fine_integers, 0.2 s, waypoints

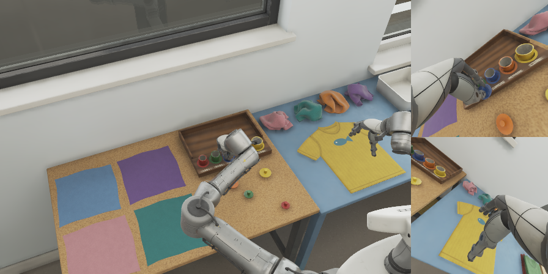R 549 -330 207, 0 0 -100, 100 0 0, 104, tips 9 -10 133, 25 112 135, 7 113 135, -11 113 131. L 770 155 112, -1 0 -100, -100 1 1, 0, tips 17 -41 133, 25 -64 136, 5 -48 132, -11 -46 61. Base. Camera -161 619 1338, 64 -25 -73, -38 -93 -2
54862,-33035,20677,-22206,-22195,23,10370,876,-996,13308,2489,11225,13492,652,11269,13534,-1138,11308,13135,77008,15500,11240,22072,-22244,-145,0,1712,-4148,13335,2510,-6390,13576,539,-4812,13170,-1073,-4621,6083,0,0,0

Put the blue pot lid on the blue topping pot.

54858,-33040,20691,-22206,-22200,6,10370,877,-993,13308,2491,11221,13493,655,11266,13535,-1140,11305,13136,80498,13825,11109,22147,-22289,6,0,1814,-5951,12616,2235,-4767,12947,536,-4485,13001,-1072,-4625,6127,-1,-5,-3
